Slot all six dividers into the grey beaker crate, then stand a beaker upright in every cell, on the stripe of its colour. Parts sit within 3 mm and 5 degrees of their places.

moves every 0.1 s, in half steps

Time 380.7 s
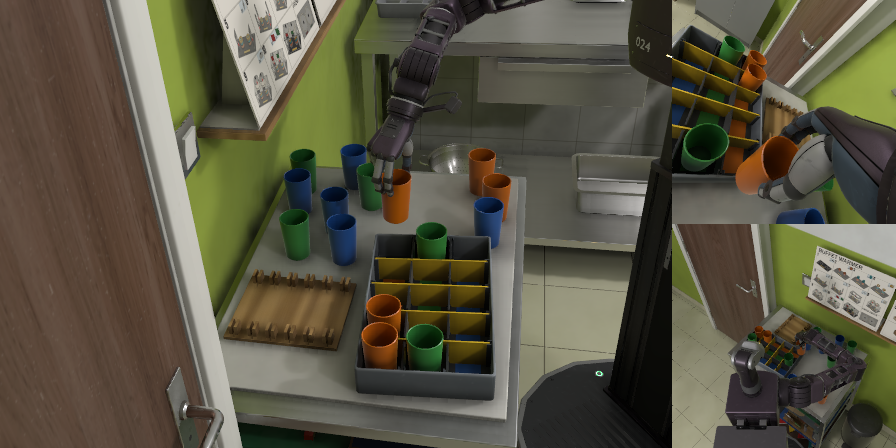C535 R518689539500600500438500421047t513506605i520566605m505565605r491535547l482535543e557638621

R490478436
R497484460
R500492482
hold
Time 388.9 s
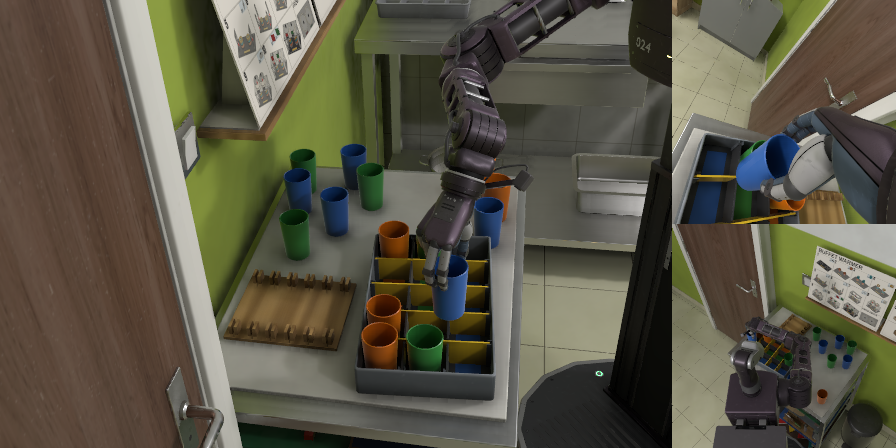C535 R535685468501600500439501421047t513510604i520568605m505569605r491535547l482536543e553640557

R548494422e534494422
R528514456e525502455
R512522483e514508482
R504514498
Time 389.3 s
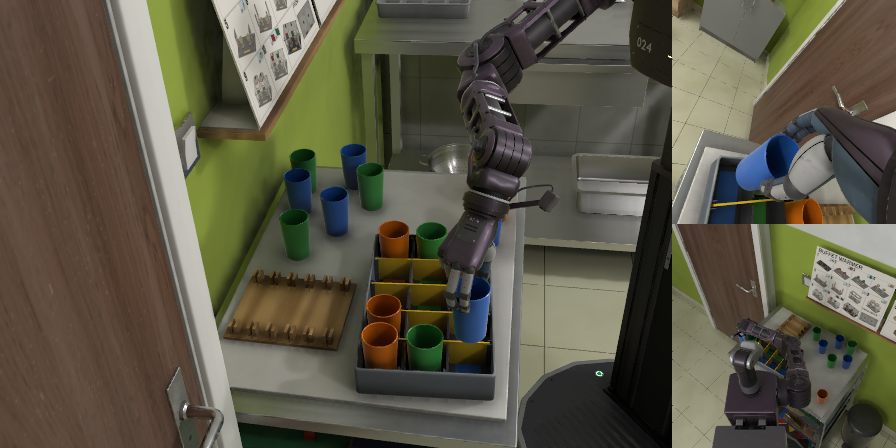C535 R540687460501600501438501421047t513510604i520568605m505569605r491535547l482536543e559640546

hold
R503498501
hold
hold
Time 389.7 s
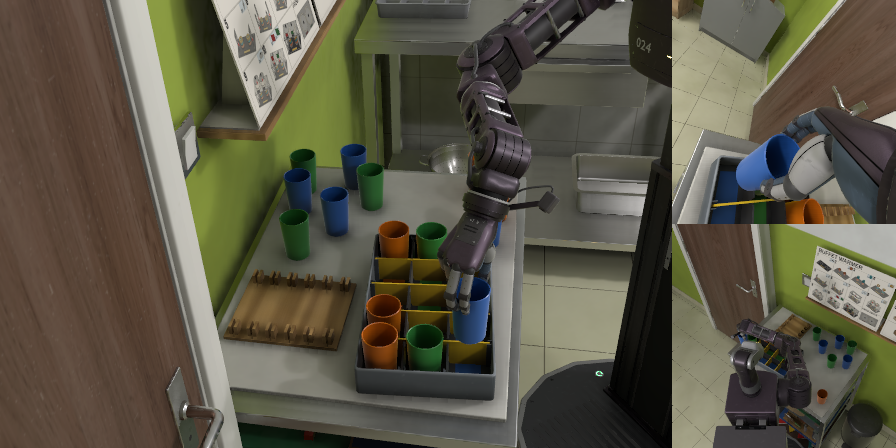C535 R540687460501600500438501421047t513510604i520568605m505569605r491535547l482536543e559641546

hold
R503514501501502502500
R503532501
R505562502e512518497
R505584502498500501500e515522495
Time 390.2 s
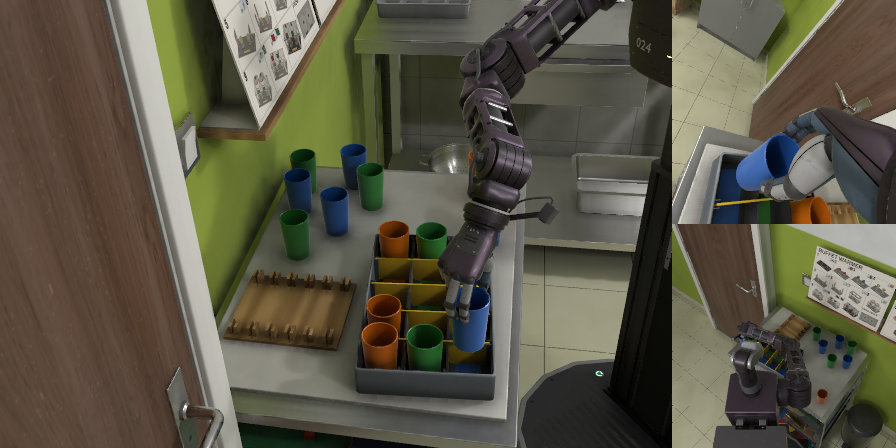C535 R541694460500600501438501422047t513510604i520568605m505569605r491535547l482536543e560643545

R504590500e524528489
R504580500e529530486
R503556501e523522487
R503534501
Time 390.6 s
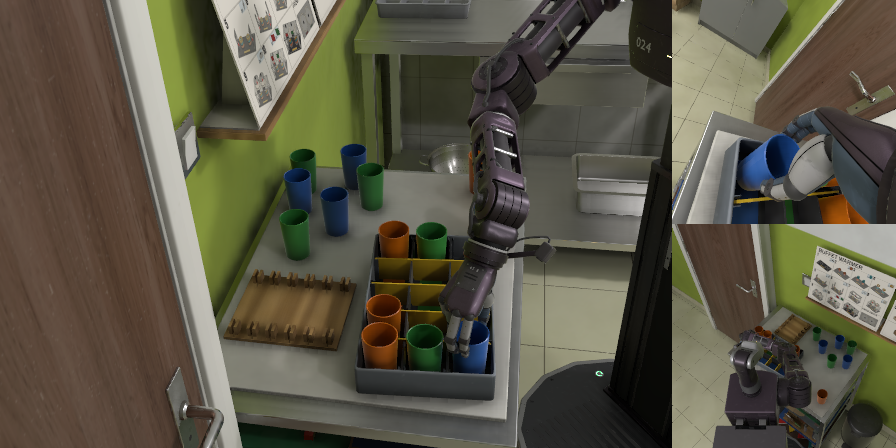C535 R541710460500600500438500422047t513510604i520568605m505569605r491535547l482536543e565648543

R503514501
R503504501
R502500499
hold
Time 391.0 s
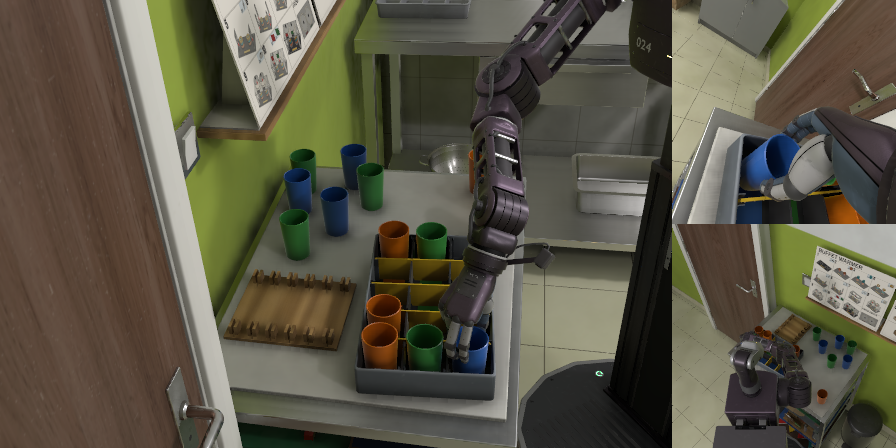C535 R541712460500600500438500422046t513510604i520568605m505569605r491535547l482536543e566649543

hold
Rt500508500i500496500m500496500
Rt501500500i500500501m500499500
Rt500498500i500502500m500502500
Rt500496500i500504500m500504500
Rt500490500i500510500m500511500r500500501l500500501
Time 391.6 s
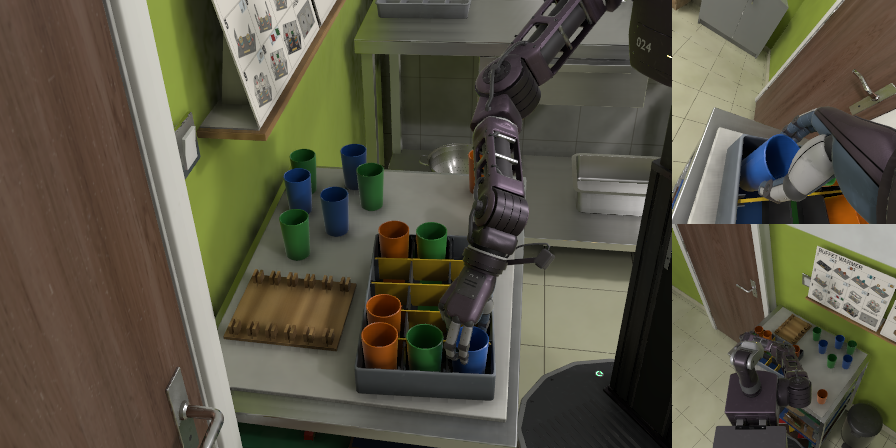C535 R541712460500600500438500422051t513507604i520571605m505571605r491535547l482536543e566649543

Rt500488500i500512500m500512500r501498503l500498504
Rt500491500r500499505l500499503
Rt500496500l501498504
R503490501r500500502l500500502
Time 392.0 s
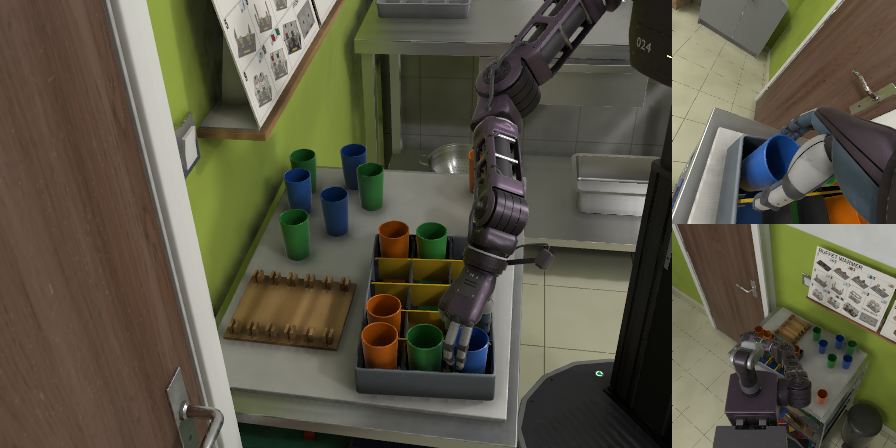C535 R541712460500600500438500422074t513496605i520582606m505582606r491534551l482534546e566649543

R503474501t500501500r500500502
R497454517l500500501
R492438544500502500500r500500502l500500501
R484444574500504500500r500500502
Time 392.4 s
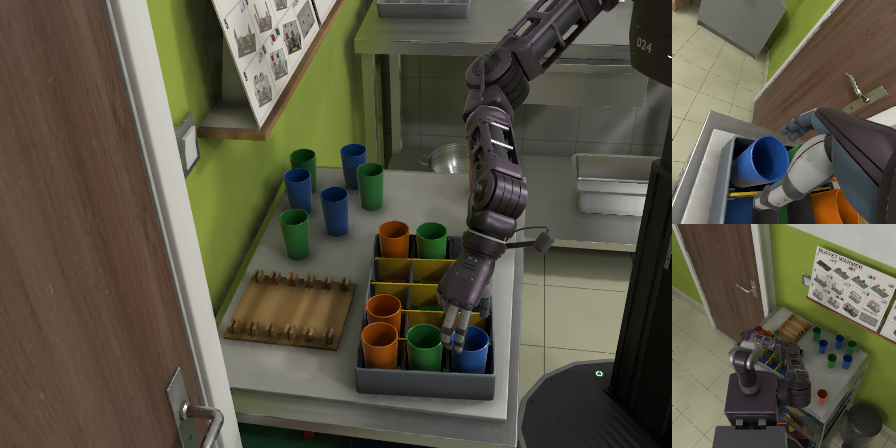C535 R540704464499600500437500422073t513497605i520582605m505583605r492534553l481534548e561647549

R478470599500506500500l500500501e449492599
R473494612r500500502
R473504617502504499500r500500501
R473506617502506499500l501499501
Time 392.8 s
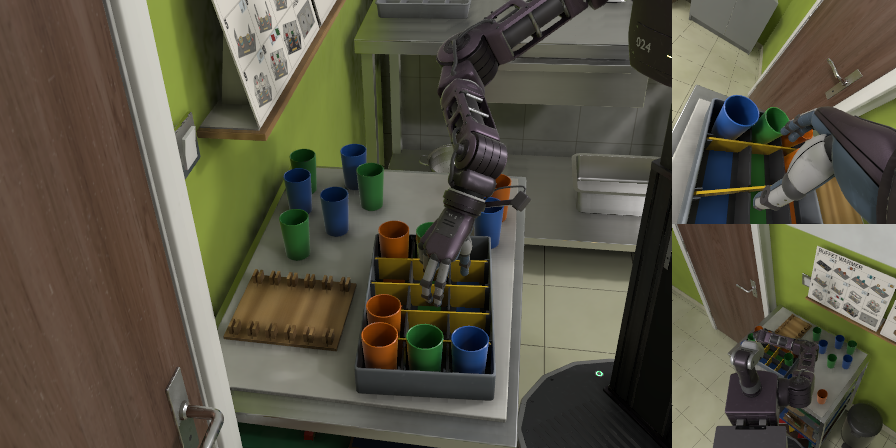C535 R535700482499600499435499424073t513497605i520582605m505583605r492534555l481534549e552646570

R474506614502506499500
R473506612502506499500e492490605
R474506614e496484605
R473506612500504500500e504482602
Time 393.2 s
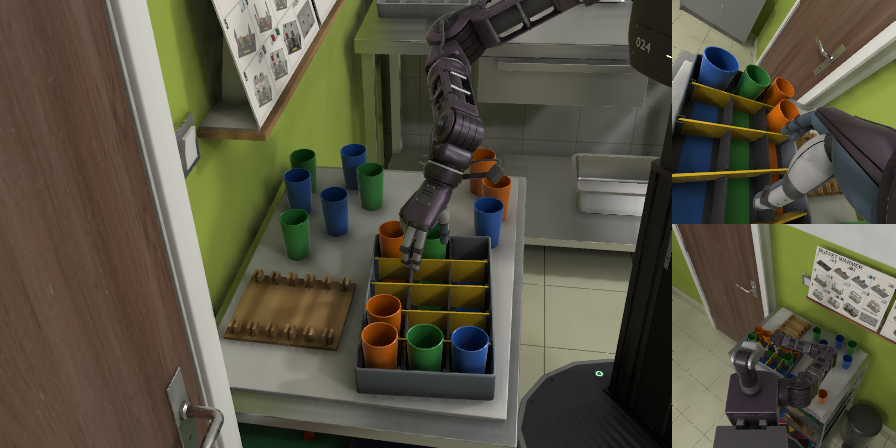C535 R529702508500600500432500427073t513497605i520582605m505583605r492534556l482533550e550645591

R474506614500506500500e512480601
R474504614500506500500
R474504614502506499500
R474504614502506499500
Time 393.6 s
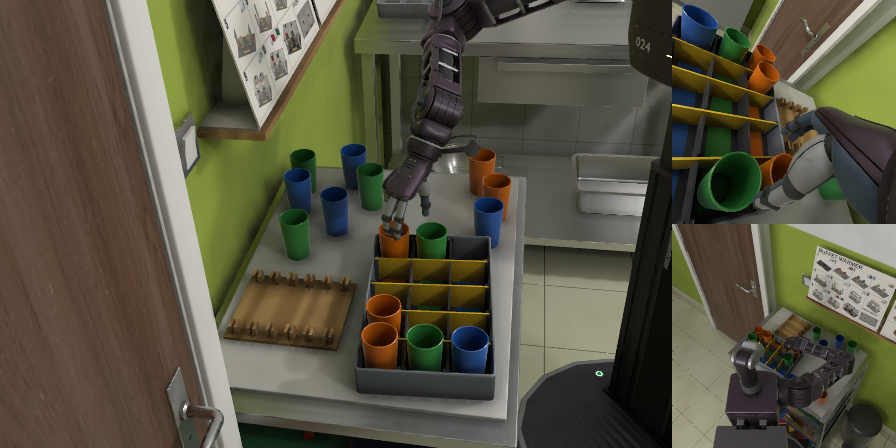C535 R523703531500600500429500429073t513497605i520582605m505583605r492534556l482533550e554641611

R473504612500506500500
R473506612500506500500
R473506612
R472506615502506499500
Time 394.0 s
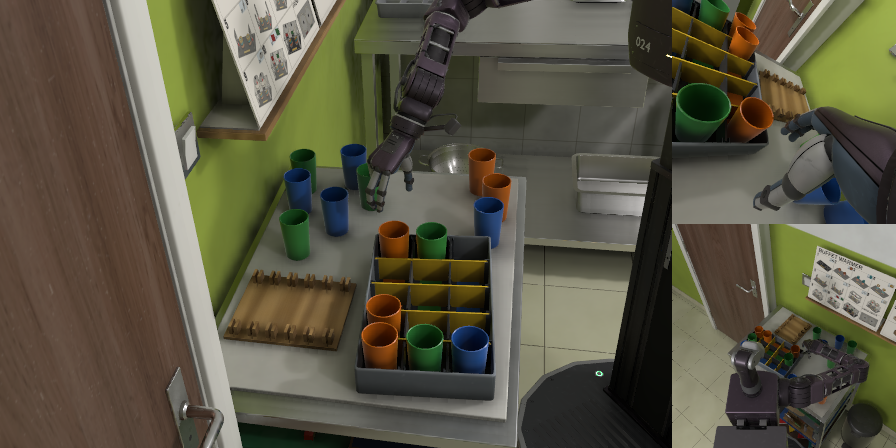C535 R517704554500600500427500432073t513497605i520582605m505583605r492534556l482533550e560635627

R474504614500506500500
R473504612500506500500
R474504609500506500500
R478502594
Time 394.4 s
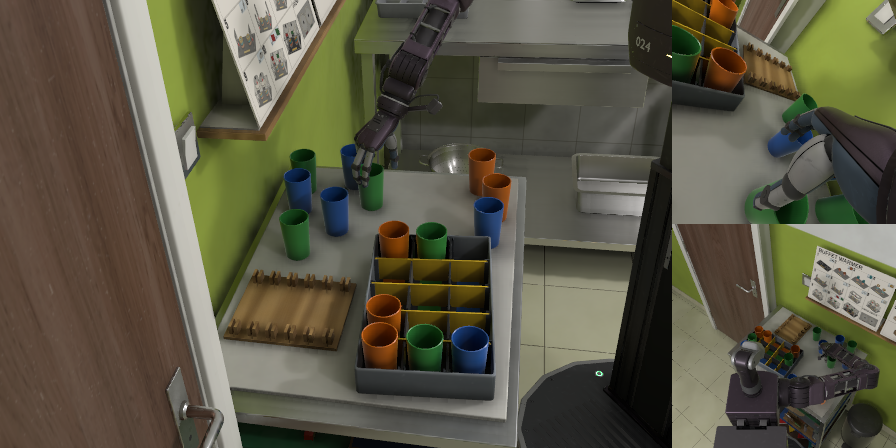C535 R511705577500600500424500435073t513497605i520582605m505583605r492534556l482533550e566628637

R483502568
R491500537503502501500
R498500514
hold
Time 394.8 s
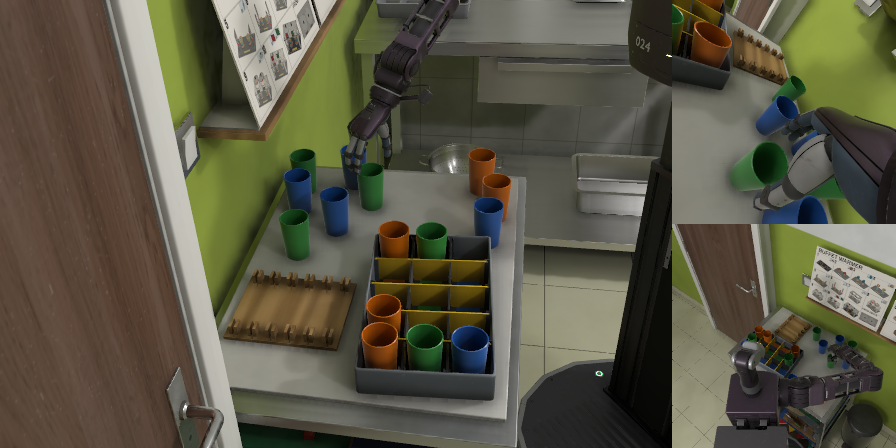C535 R509705587500600500423500436073t513497605i520582605m505583605r492534556l482533550e568626640

R502500499500500500500
hold
hold
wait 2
R502498495
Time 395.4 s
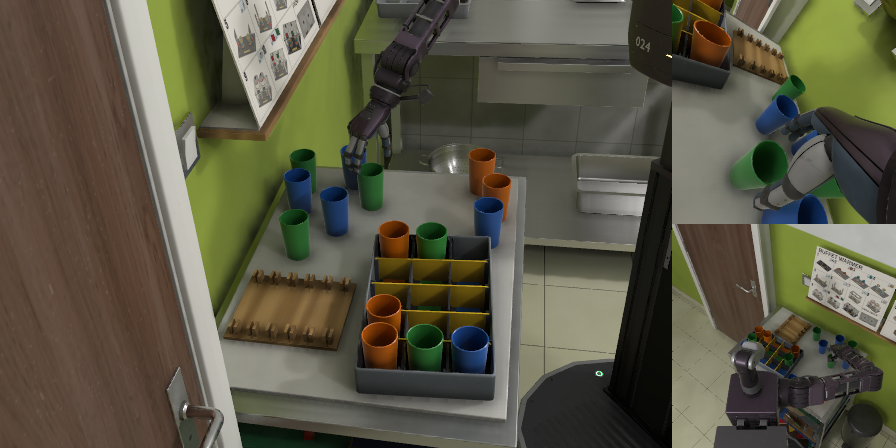C535 R509705587500600500423500436073t513497605i520582605m505583605r492534556l482533550e568626640

hold
hold
hold
R499518498t500505500i500496500m501495500e492500493
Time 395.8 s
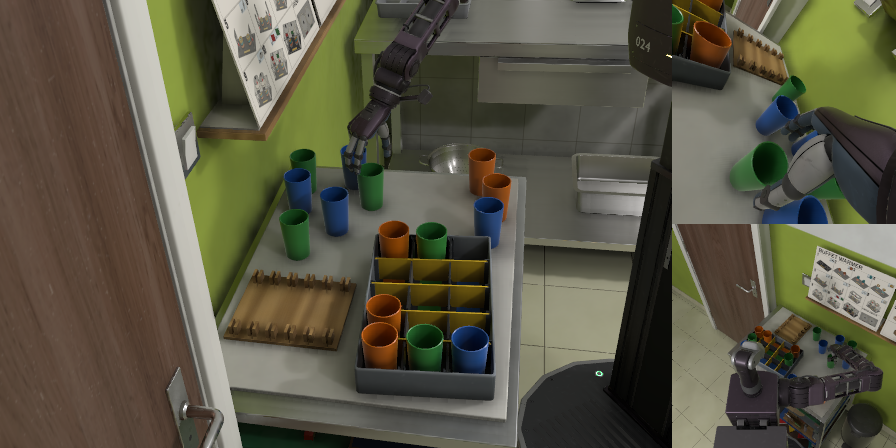C535 R509705587500600500423500436073t513497605i520582605m505583605r492534556l482533550e568626640

R499536498
R498540496i500496500
R501530497499500498500t500504500i500496500m500495500
R502516499t500504500i500496500m500495500
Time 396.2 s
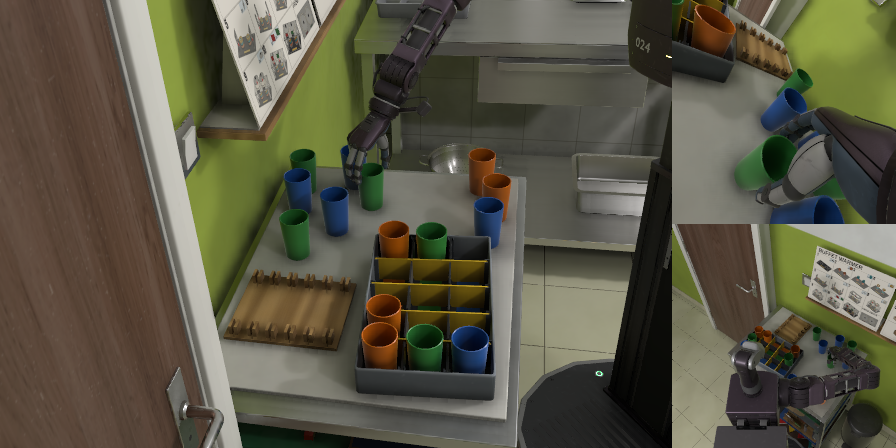C535 R508712587500600500423500436063t513502605i520578606m506577605r492534556l482533550e566628637

Rt500504500i500496500m500495500
Rt500504500i500496500m500495500
Rt500504500i500496500m500495500
Rt500504500i500496500m500495500
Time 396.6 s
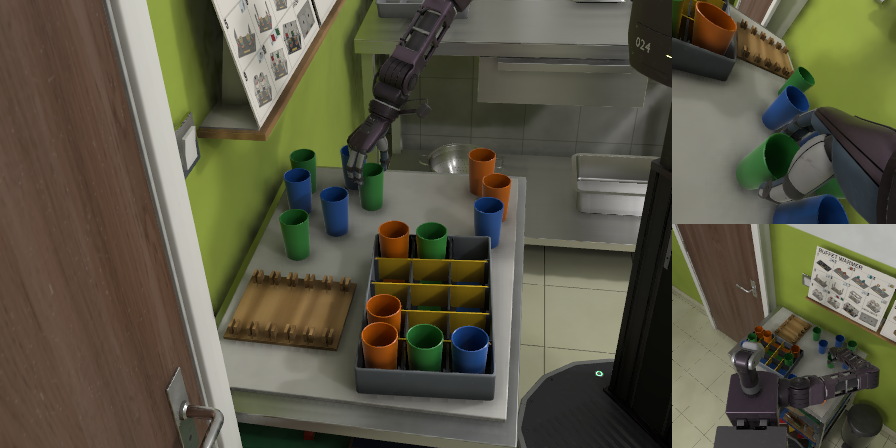C535 R508713587501600500423500436053t513507605i520572606m506571606r492534556l482533550e566629636

Rt500504500i500496500m500495500
Rt500499500i500496500m500500499
Ri500499500m500499500
Rt500506500i500498500m500497499r500500499
Rt500514499i499496500m500494499r500500498l500500498
Rt501518498i499494499m500492498
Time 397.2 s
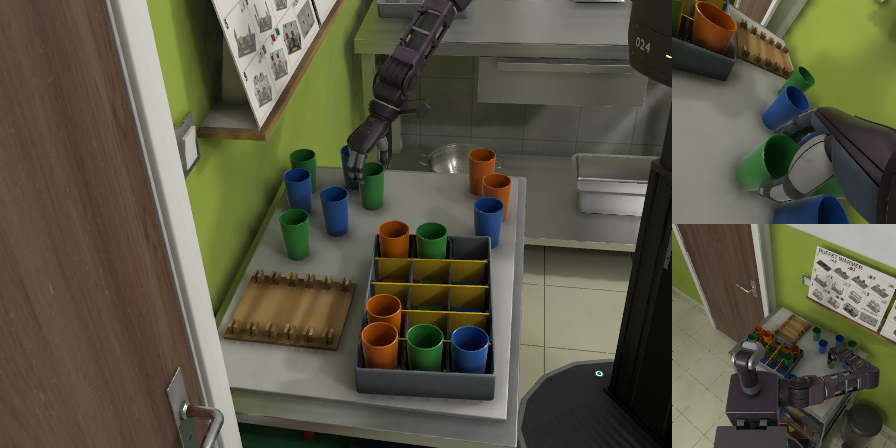C535 R508713587501600500423500436049t513508605i520569606m506569605r492534555l482533549e566629637

Rt501516498r500500497l501500498
R503490496t501516498i499492499m500490498l501501498
R503476496r500500498
R503452492r500500498l500500498
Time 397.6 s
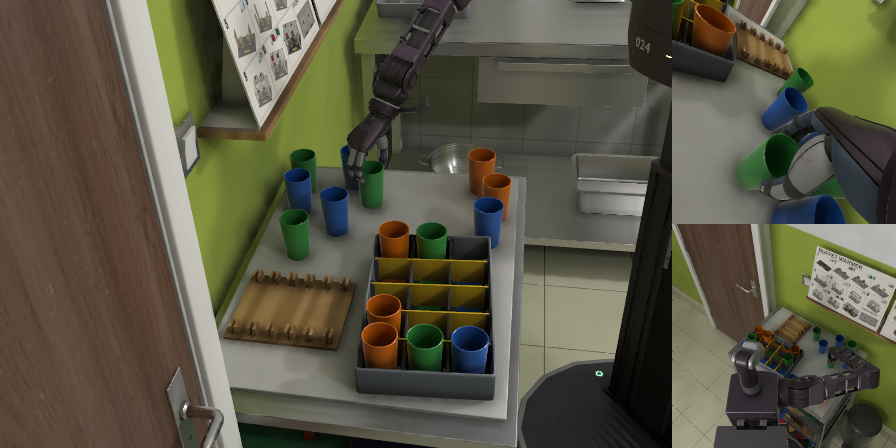C535 R508711587501600500423501436047t513509605i520569605m506569605r492534552l483534547e566628637

R506424484r500500498l500500498
R512410468
R518410445r500500498l500500498
R526428424500502500500
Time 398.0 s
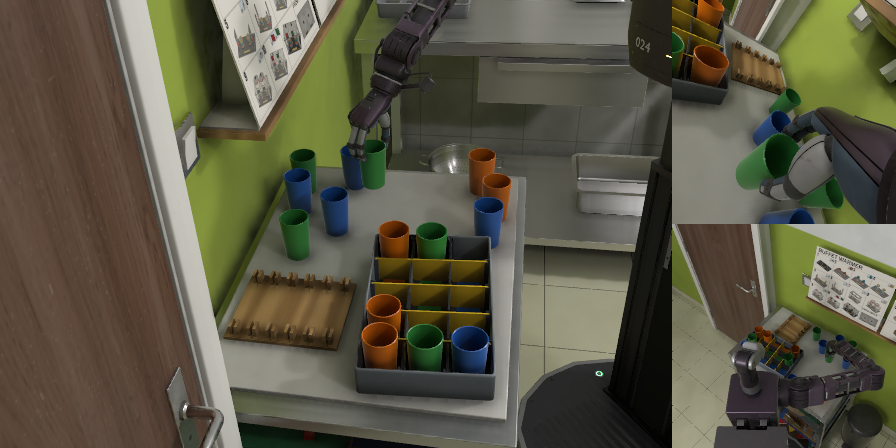C535 R510695581500600500423500436047t513509605i520569605m506568605r492533550l482534545e568622640

R529450407
R531470397500502500500r500501498l500501499
R534484393
R536488393500502500500
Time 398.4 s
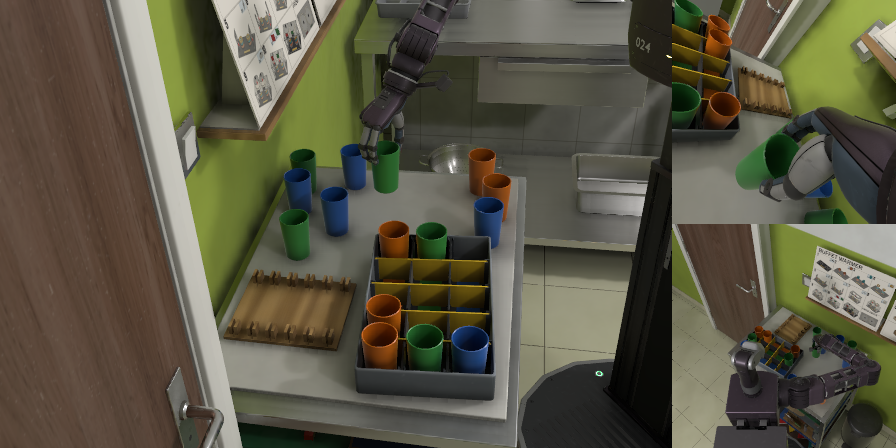C535 R516688562500600500422500437047t513509605i520569605m506568605r492534548l482534543e562625634

R536490393e458524438
R536488393500502500500e456520430
R534488393500502500500r500501500l500501500
R534488393
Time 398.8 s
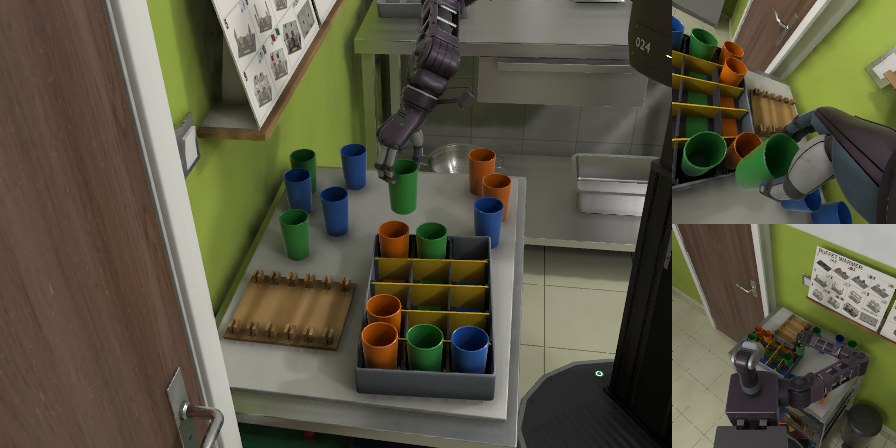C535 R522686543500600500421500438047t513509605i520569605m506568605r492534548l482534543e554630620

R536490393500502500500
R535490395
R534492398498502501500t500516498r499501499
R527500417e485514421
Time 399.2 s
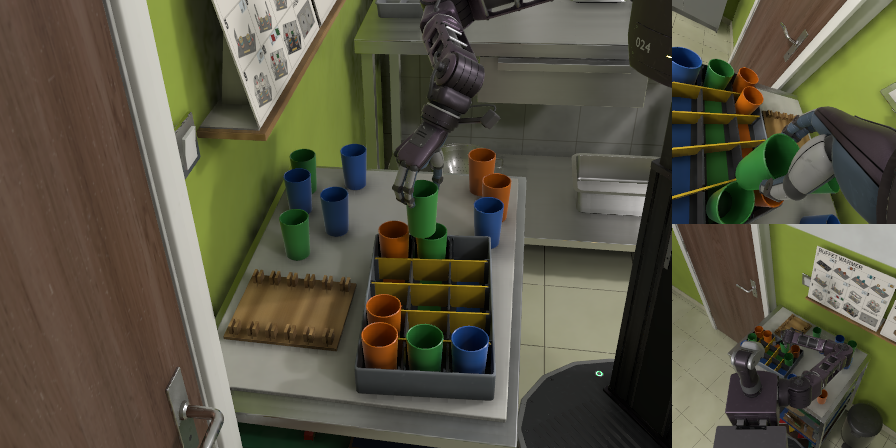C535 R529684519500600500420500440047t513509605i520569605m506568605r492535547l482535543e548635602

R518516449
R509520481501500502500
hold
hold
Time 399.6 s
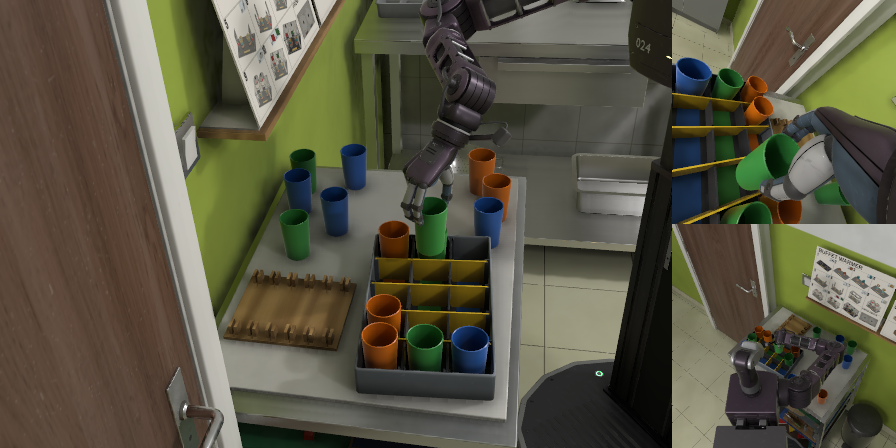C535 R531687513500600500420500440047t513509605i520569605m506568605r491536547l482535543e547637595

hold
hold
R503514496
R502534499
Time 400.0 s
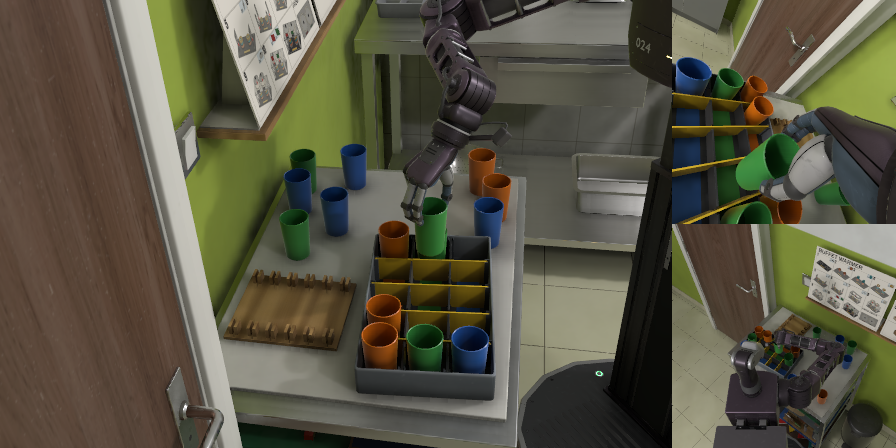C535 R531687513500600500420500440047t513509605i520569605m506568605r491536547l482535543e548638595

R502564499
R502586499
R504590498
R504580498e517534490
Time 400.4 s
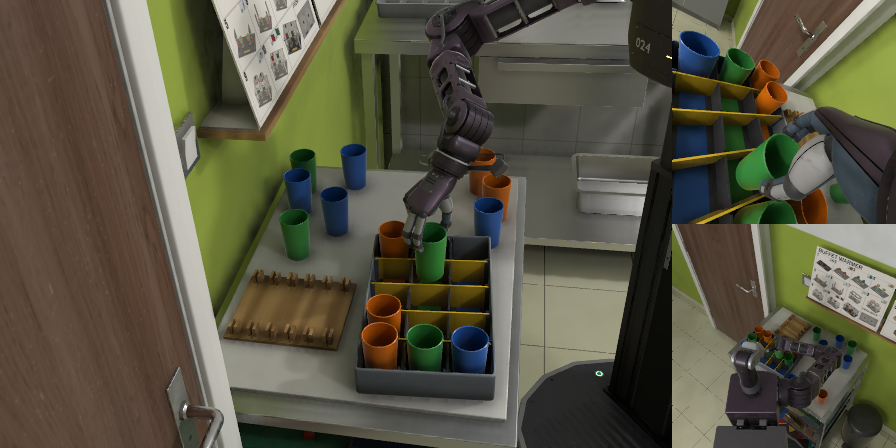C535 R531703513500600500420500440047t513509605i520569605m506568605r491536547l482535543e551645594

R502558499500502500500
R502536499
R502516499500500500500
hold
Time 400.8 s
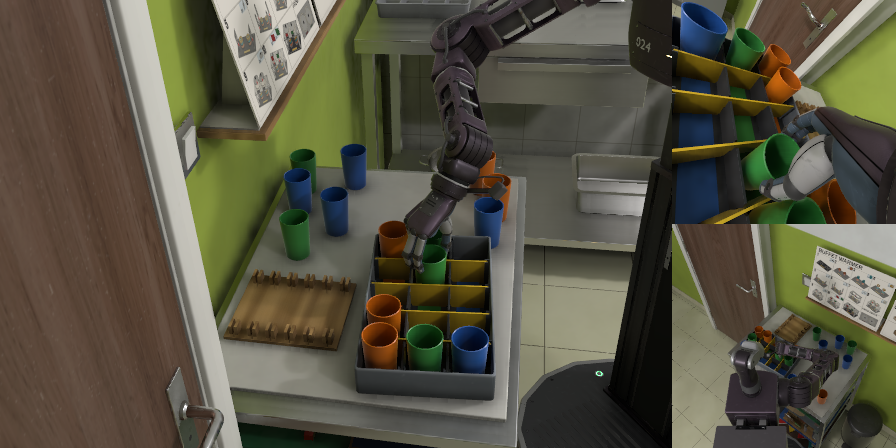C535 R531712513500600500420500440047t513509605i520569605m506568605r491536547l482535543e553649592

hold
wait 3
R501498502
hold
hold
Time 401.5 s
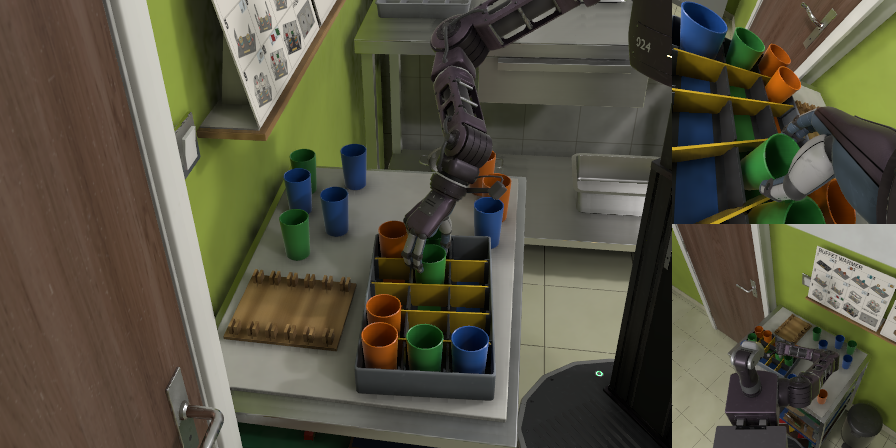C535 R531712513500600500420500440047t513509605i520569605m506568605r491536547l482535543e553649592

hold
R504500498t500508500i500496500m500495500
Rt501500500i500499500m500499500
Rt500498500i500502500m500502500
R502500499t500496500i500504500m500504500
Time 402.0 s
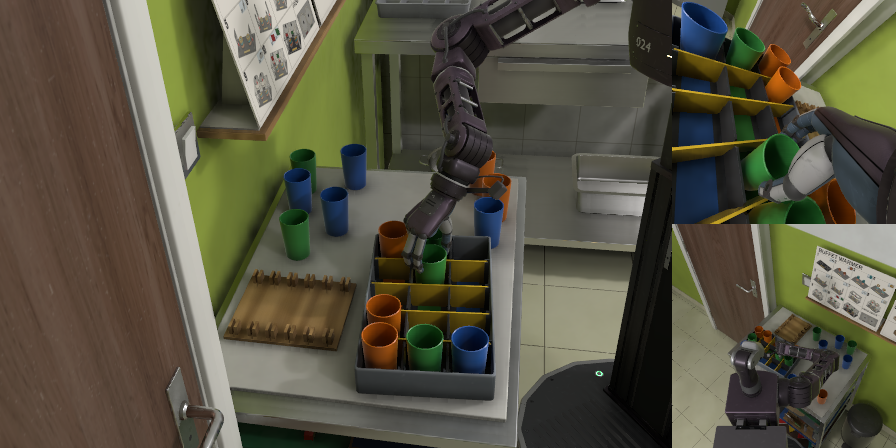C535 R531712513500600500420500440051t513507605i520570605m506570605r491536547l482535543e553649592

Rt500491500i500511500m500511500r500500501l500500501
Rt500489500i500513500m500513500r501497503l501498504
Rt500492500i500509500m500509500r500498505l500499503
Rr500499503l501498505
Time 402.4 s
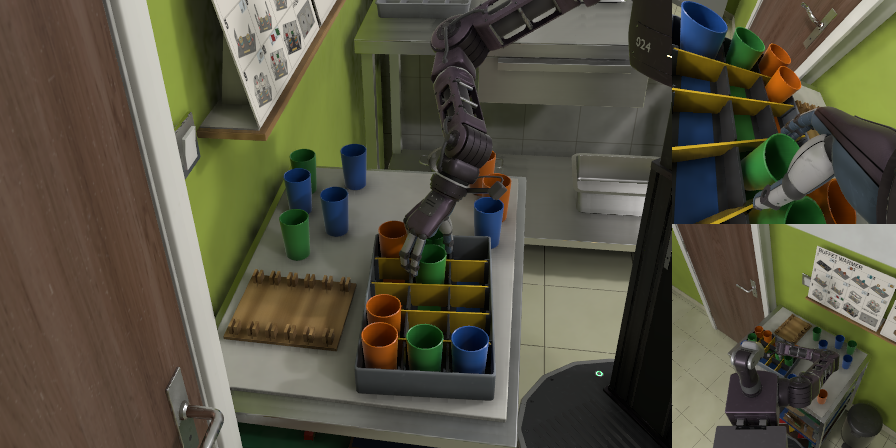C535 R531712513500600500420500440073t513496605i520582605m506582605r492534551l482534546e553649592

Rr500500502
Rr500500502
R502490499
R502478499r500500502l500500501
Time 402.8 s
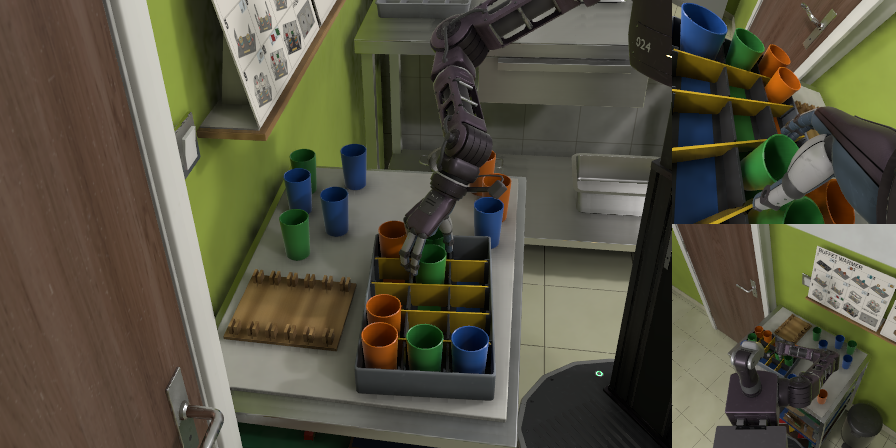C535 R531711513500600500420500440074t513496605i520582605m506582605r492534553l482533549e553649592

R500454500r500500502l500500501
R501426502
R487424519r500500502
R467448547500502500500e489458547
